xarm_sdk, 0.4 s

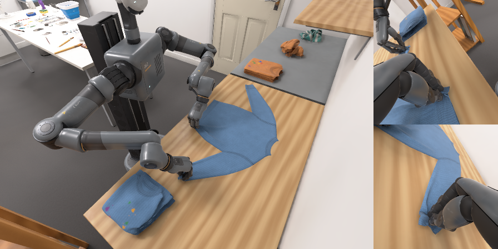R 403 -383 18, 0 0 -100, 83 56 0, 0, tips 15 39 124, 24 48 124, 6 52 125, -13 48 121. L 369 -97 18, 0 0 -100, 18 98 0, 0, tips 15 -39 124, 24 -51 125, 6 -51 125, -13 -48 121. Camera 561 -737 733, -23 64 -73, 95 31 -3
right.set_servo_cartesian([403.1, -383.3, 18.0, -179.8, 0.0, 123.9])
right.set_gripper_position(0)
right.move_thumb(15.5, 39.4, 124.4)
right.move_index(23.6, 48.4, 124.2)
right.move_middle(5.6, 51.6, 125.0)
right.move_ring(-12.6, 47.9, 120.8)
left.set_servo_cartesian([369.2, -97.1, 17.5, 180.0, -0.1, 169.6])
left.set_gripper_position(0)
left.move_thumb(14.8, -39.1, 124.1)
left.move_index(23.8, -51.2, 125.1)
left.move_middle(5.6, -51.3, 124.7)
left.move_ring(-12.6, -48.0, 121.4)

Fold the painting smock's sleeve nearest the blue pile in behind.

right.set_servo_cartesian([413.7, -369.6, 43.0, -179.7, -0.1, 126.0])
right.move_thumb(23.2, 80.2, 102.5)
right.move_index(21.8, 25.9, 113.1)
right.move_middle(5.6, 38.8, 118.6)
right.move_ring(-12.2, 48.1, 120.4)
left.set_servo_cartesian([370.6, -94.8, 17.3, 179.9, -0.2, 169.6])
left.move_thumb(22.9, -79.0, 102.5)
left.move_index(21.8, -26.2, 112.2)
left.move_middle(5.6, -39.1, 117.9)
left.move_ring(-13.1, -47.8, 121.4)
